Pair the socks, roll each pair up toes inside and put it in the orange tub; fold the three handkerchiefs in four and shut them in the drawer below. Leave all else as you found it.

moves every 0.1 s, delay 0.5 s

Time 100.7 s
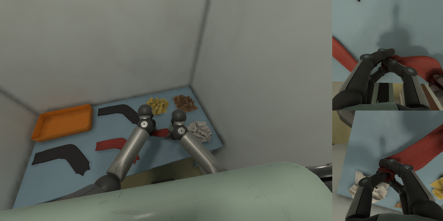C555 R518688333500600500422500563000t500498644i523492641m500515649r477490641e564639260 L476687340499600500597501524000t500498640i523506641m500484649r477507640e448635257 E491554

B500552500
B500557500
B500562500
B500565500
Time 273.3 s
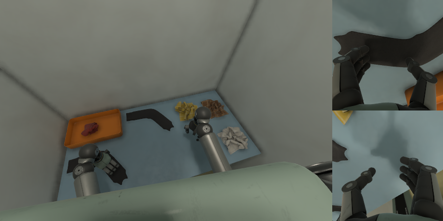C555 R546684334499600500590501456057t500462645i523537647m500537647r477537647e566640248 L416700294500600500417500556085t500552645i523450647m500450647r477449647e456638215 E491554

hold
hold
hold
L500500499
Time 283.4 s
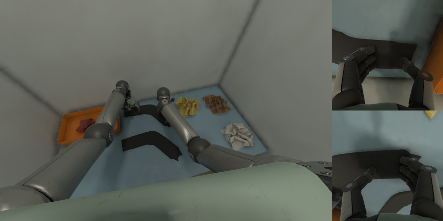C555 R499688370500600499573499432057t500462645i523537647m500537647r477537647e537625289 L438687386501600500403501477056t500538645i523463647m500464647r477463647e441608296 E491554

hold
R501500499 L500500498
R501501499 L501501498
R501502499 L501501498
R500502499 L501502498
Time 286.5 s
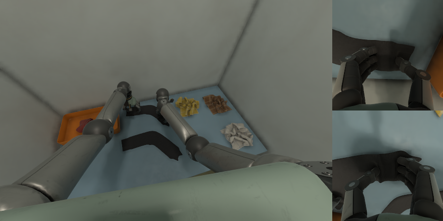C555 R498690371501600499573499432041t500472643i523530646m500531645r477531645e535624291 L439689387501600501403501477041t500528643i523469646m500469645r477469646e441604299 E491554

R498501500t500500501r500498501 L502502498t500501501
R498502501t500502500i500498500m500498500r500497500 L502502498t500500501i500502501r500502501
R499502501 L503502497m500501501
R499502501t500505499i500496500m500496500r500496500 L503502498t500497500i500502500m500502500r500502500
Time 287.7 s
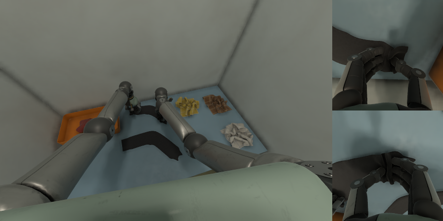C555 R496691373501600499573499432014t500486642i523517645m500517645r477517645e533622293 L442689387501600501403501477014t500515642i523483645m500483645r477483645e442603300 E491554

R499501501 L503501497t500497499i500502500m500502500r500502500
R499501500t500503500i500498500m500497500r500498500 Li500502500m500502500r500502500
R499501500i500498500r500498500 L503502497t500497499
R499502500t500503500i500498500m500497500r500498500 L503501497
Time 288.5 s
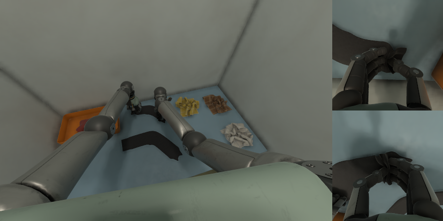C555 R494691374501600499573499432002t500492641i523511645m500512645r477511645e532620295 L444689388501600501403501477003t500510641i523489644m500489644r477489644e443601301 E491554

Ri500498500 Lt500496499i500501500m500503500r500501500
R500501499t500505498m500494499 L502502496499500499500t500495498i500502500
Ri500498500r500498500 Lm500504500r500501500
L502502496500500500500r500501500
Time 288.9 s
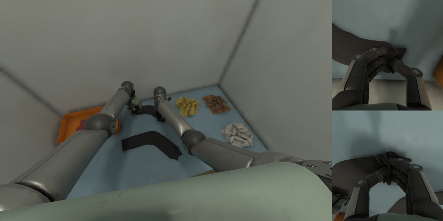C555 R494691375501600499573499432002t500492642i523509645m500512645r477509645e531619296 L444689388501600501403501476002t500509641i523490644m500489644r477491644e443600303 E491554

Rt500506498 Lr500501500
Ri500498499m500493498r500498499 Li500501500r500501500
hold
hold
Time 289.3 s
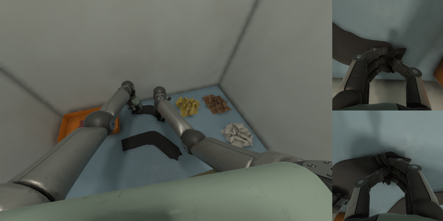C555 R493690375501600499573499432001t500493642i523507645m500512646r477507645e531619296 L445689389501600500403501476002t500509642i523491645m500489645r477491644e444597304 E491554

Lt500494498
R500500499 L501500495r500501500
R500495498 L501495494
R501488495t500506497 L502489492i500502500m500505499
R501482492m500492498 L502482489t500495498r500502500
R502480487r500499500 L502479485
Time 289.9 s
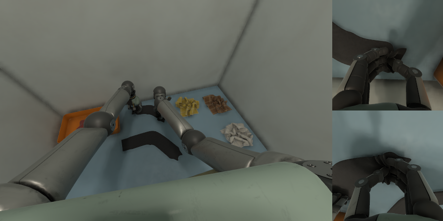C555 R493690375501600499573499432001t500493643i523506645m500512646r477506645e531619296 L445689389501600501403501476001t500509642i523492645m500490645r477492644e444598304 E491554

R504480482i500499500 L502480480500499500500m500507498
R504484479499499500500 L502483477t500495499i500501500
R504489478t500506497r500499500 L502488475500499500500r500501500
R504493476500499500500i500499500 L503493474t500495498i500502499
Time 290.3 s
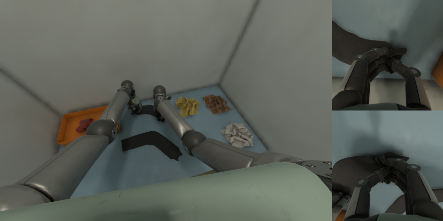C555 R493687373501600499573499432001t500493643i523506644m500512646r477505644e532620294 L446686386501600500403501476000t500506642i523493645m500488646r477493644e444605298 E491554

R504496475500499500500 L503496474499499500500t500494498m500508497r500502500
R504498475500499500500 L503497473
R504499475t500507497 L503498473500499501500
R504498474499499500500 L504499473500498501500i500501500m500509497
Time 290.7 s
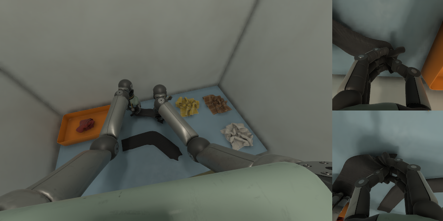C555 R494680366501600499574499433001t500493643i523505645m500512647r477505644e536625290 L447678378502600501403502475000t500506642i523494645m500488647r477494645e445617288 E491554

R504499473499498500500 L504499472i500502500r500501500
R504499474i500499500m500491497 L504499472t500494497
R504500475500499500500r500499500 L503500472500499500500r500501500
R504501475 L503501473m500510496
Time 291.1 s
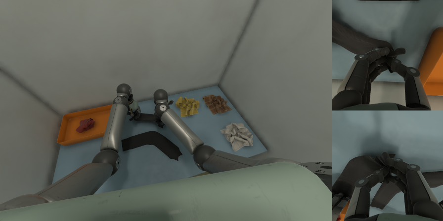C555 R496678357501600499575499434001t500493643i523505645m500512647r477504644e543630284 L448677368502600500403502474000t500505642i523495644m500488647r477495645e446625277 E491554

R504502475500499500500 L503502474499499500500
R504503476 L503503475499499500500
R503504479499499500500 L503504477500499500500
R503504483 L502503481500499500500
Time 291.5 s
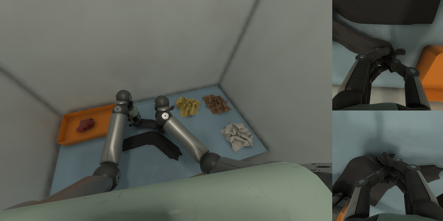C555 R498678345501600499576499435001t500494643i523505645m500512647r477504644e550634277 L450677355501600501404501473000t500505643i523496644m500488647r477496645e447632266 E491554

R502502487500499500500 L502503486
R501501492 L501502491
R501501497
hold
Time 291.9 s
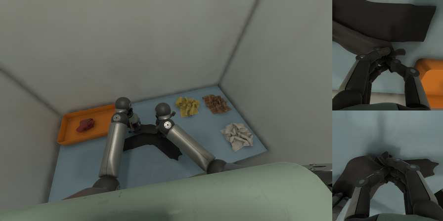C555 R499679336501600499577499436001t500494643i523504645m500512647r477504645e556637271 L451678345501600500404501471000t500505643i523497644m500488647r477496645e447636256 E491554

hold
L501499499
R502499496 L502499496
R504499490499500499500e504501495 L505499491500499500500
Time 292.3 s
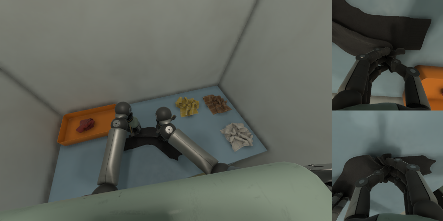C555 R500680330501600499578499437001t500494643i523504645m500512647r477504645e559638268 L451679339501600501405501470000t500505643i523497644m500488647r477497645e447638250 E491554

R507499484499500498500e508502493 L507499485
R509499480499500498500 L508499480
R509499479498499498500 L509499479
R508500480497499497500 L508500480500499500500
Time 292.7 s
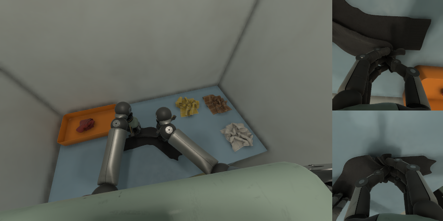C555 R500680330501600499578499437001t500494643i523504645m500512647r477504644e559638268 L452679339501600500405501470000t500505643i523497644m500488647r477497645e447638249 E491554

R506500483497499496500 L505500483
R503500487498499497500 L503500487e495501490
R502500491498500497500 L502501491500499500500e495501493
R501501495497500497500 L501502495
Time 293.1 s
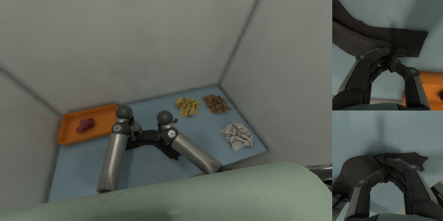C555 R503680323504600497578495437001t500494643i523504645m500512647r477504644e563638265 L455679332501600500405501469000t500505643i523497644m500488647r477497645e448639244 E491554

R498504499 L499505499
R494511503 L495511503
R493514505502500502500 L493514504
R494513505505500505500 L493512504
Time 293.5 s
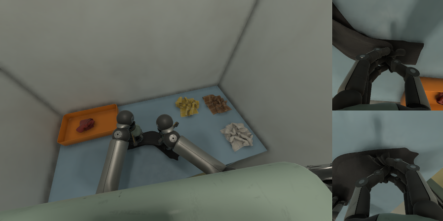C555 R505680317508599494578490439001t500494643i523504645m500512647r477504644e567638265 L457679326501600500405501468000t500505643i523497644m500488647r477497645e447640238 E491554

R496510502505500507500 L494509503
R497506501505500506500 L497506502
R498504501 L499504501
R500502500502500501500 L499502500
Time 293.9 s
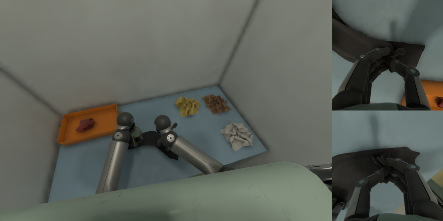C555 R505683317511599491578486439001t500494643i523504645m500512647r477504644e565638265 L456682326501600500405501468000t500505643i523497644m500488647r477497645e446640237 E491554

L499500500
hold
hold
hold
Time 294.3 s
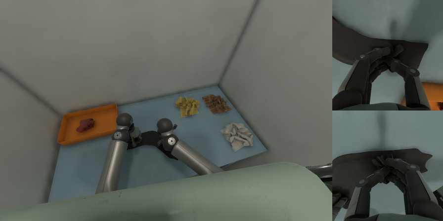C555 R502688319502600498579497438001t500494643i523504645m500512647r477504644e564639260 L453687328501600500405501468000t500505642i523497644m500488647r477497645e446640238 E491554

hold
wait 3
R501500499t500506498 L499500499t500495498m500509497
R502501498t500501500i500502501m500494498r500503501 L497501498t500499500i500498501m500507498r500498501
R503501497t500493502i500508502m500500499r500509502 L497501498t500508502i500491502m500500499r500492502
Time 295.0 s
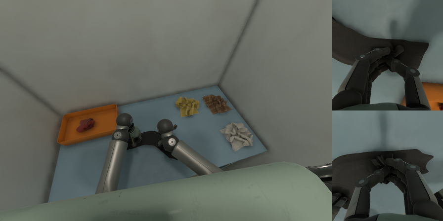C555 R502688319502600500579499438001t500494643i523504645m500512647r477504644e564639259 L453687328501600500405501468000t500505642i523497644m500488647r477497645e446640238 E491554

R503500497t500494502i500506502m500498499r500507502 L497501498t500507502i500493502m500502499r500493502
R503500497t500490502i500508501m500502500r500510502 L497500498t500511502i500492501m500498499r500490501
R503500496t500493502i500503501m500501500r500503501 L496500498t500507502i500497501m500500499r500495501
R503500496t500490501i500505500m500504500r500505500 L496500498t500507501i500495500m500496499r500495500
R503500497t500494501i500502500m500501500r500501500 L497499498t500502500i500498500r500498500
R503500497t500491500i500505500m500504500r500504500 L497499498t500505500i500495500m500494500r500496500
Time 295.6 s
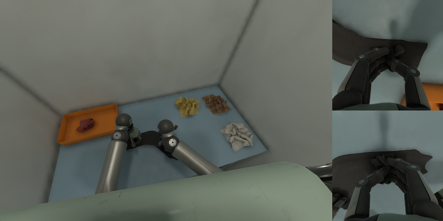C555 R503688318501600500579499438003t500491644i523508646m500512647r477508646e565639258 L452688328501600500405501468001t500508643i523493645m500489647r477493646e446640237 E491554

R502500497t500495500i500502500m500502500r500502500 L497500498t500502500i500498500m500496500r500498500
R502500497t500492500i500505500m500505500r500505500 L497500498t500505500i500495500m500496500r500496500
R503500497t500495500i500503500m500503500r500502500 L496499498t500502500i500498500m500499500r500498500
R503500497t500492500i500506500m500506500r500505500 L496499498t500505500i500495500m500496500r500495500
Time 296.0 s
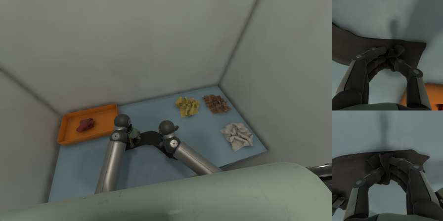C555 R504688317501600500579499438011t500485645i523513647m500513647r477513647e566639257 L451688327501600500405501468010t500515645i523488646m500487646r477487647e446640237 E491554

R503500498t500495500i500503500m500503500r500503500 L497500498t500502500i500498500m500498500r500498500
R503500497t500493500i500506500m500506500r500506500 L497500498t500505500i500495500m500495501r500495500
R503500497i500503500m500504500r500504500 L497500498t500502500i500498500m500498501r500498500
R503500497t500492500i500506500m500506500r500506500 L497500498t500505500i500495500m500495500r500496500
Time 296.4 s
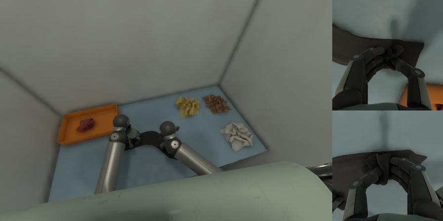C555 R505689316501600500579499438020t500478645i523516647m500516647r477517647e567639256 L449688327501600500405501468019t500518645i523484646m500482646r477483647e446640236 E491554

R503499497t500490500i500508500m500508500r500508500 L497499498t500507500i500493500m500492500r500493500
Rt500487499i500511500m500510500r500510500 Lt500510500i500490500m500488500r500489500
R500499499t500487499i500510500m500510500r500510500 Lt500512500i500489500m500484499r500488500
R500495499 L500495499t500510500i500491500m500491500
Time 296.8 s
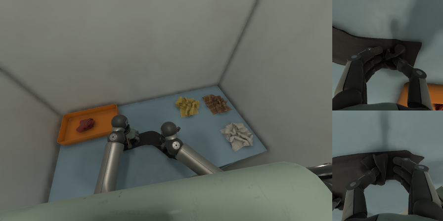C555 R507689315501600500579499438033t500471645i523522647m500522647r477522647e569639255 L447688326501600500405501468027t500522645i523479646m500477647r477479647e446640236 E491554

R500490499i500503500 L500489499m500497500
R500484499t500503501 L500484500m500502500r500498500
R500482499t500506501 L500482500
R500488500t500507501 L500488499
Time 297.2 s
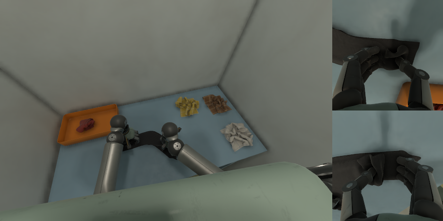C555 R508689315501600500579499438052t500461644i523531647m500531647r477531647e570639255 L447688326501600500405501468043t500529645i523471646m500468647r477470647e446640235 E491554

hold
R500499499 L500499499
hold
hold
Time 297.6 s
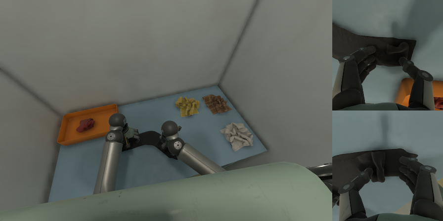C555 R507683314501600500579499438062t500456644i523536647m500536647r477536647e571639256 L446683326501600500405501468057t500537645i523464646m500463647r477464647e446640236 E491554

R500495499e498496498 L501495499e499495501
R500488499e498488498 L501487499e499488501
R500481499e499482500 L500480499e499481502
R501475499e500479502 L500475499e500479502
R501474499e500479502 L500475499e501479502
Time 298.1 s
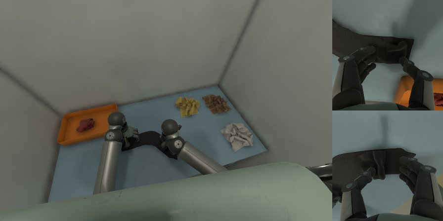C555 R507682315502600500579499438057t500462645i523536647m500536647r477536647e572639258 L446681325501600500405501468056t500537645i523464646m500463646r477464647e446640236 E491554

R500477499e499480501 L500477500e500479502
R500479499e499479501 L500479500e500479502
R500480499e499480500 L500480499e500480501
R500479499e498480500 L500479498e500480501
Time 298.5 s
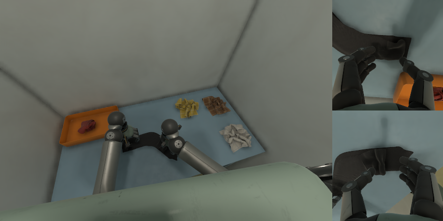C555 R507681315502600500579499438057t500462645i523536647m500536647r477536647e571640258 L447680325501600500405501468056t500537645i523464646m500463646r477464647e446641236 E491554

R500482499e498481499 L500482498e500480500
R500487499e497481497 L500487499e500481500
Re498490498
hold
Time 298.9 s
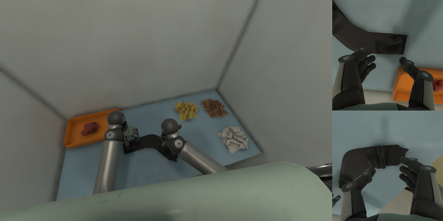C555 R507680314502600500579498438057t500462645i523536647m500536647r477536647e572640258 L446679326501600500405501468056t500537645i523464646m500463646r477464647e446641237 E491554

hold
hold
hold
B500500499
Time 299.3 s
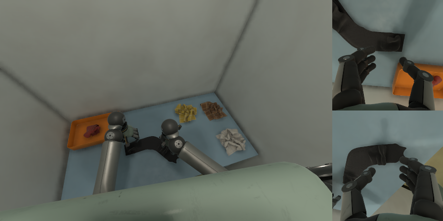C555 R507682315502600500579499438057t500462645i523536647m500536647r477536647e571640258 L446681326501600500405501468056t500537645i523464646m500463646r477464647e446641236 E491554

B498498492
B495496482
B492493470
R503499498500500501500 B489491460
B485489450
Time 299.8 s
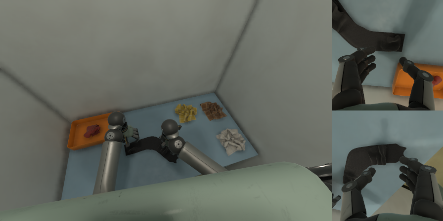C555 R507682314502600500579498438057t500462645i523536647m500536647r477536647e571639257 L446681325501600500405501468056t500537645i523464646m500463646r477464647e446640236 E491554

B483488441
B481486435
B480485429
B479485426
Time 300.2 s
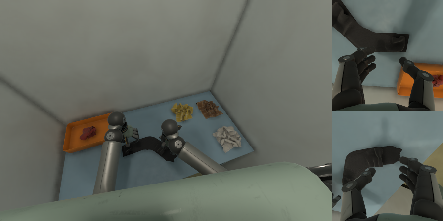C555 R508682314502600499579498438057t500462645i523535647m500536647r477536647e572639257 L447681325502600500405502468056t500537645i523464646m500463646r477464647e447640235 E491554

B478484423
B478484423
B478484424
B479485428
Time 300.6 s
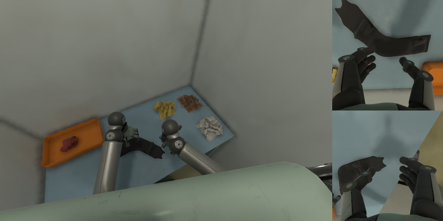C555 R508682314501600499579499438057t500462645i523536647m500536647r477536647e571639257 L447681325501600500405501468056t500537645i523464646m500463646r477464647e446640236 E491554

B480486432
R499499499 B483487439
B485489447
B487491455
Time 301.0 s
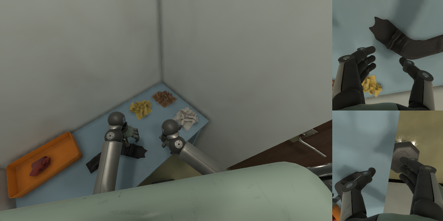C555 R507682314501600499579499438057t500462645i523536647m500536647r477536647e571639256 L446681325501600500405501468056t500537645i523464646m500463646r477464647e446640236 E491554

B490493465
B494494475
B497497487
hold
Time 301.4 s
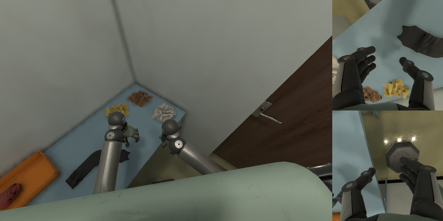C555 R507682315501600499579499438057t500462645i523536647m500536647r477536647e570639257 L446681326501600500405501468056t500537645i523464646m500463646r477464647e445640236 E491554

hold
hold
hold
hold
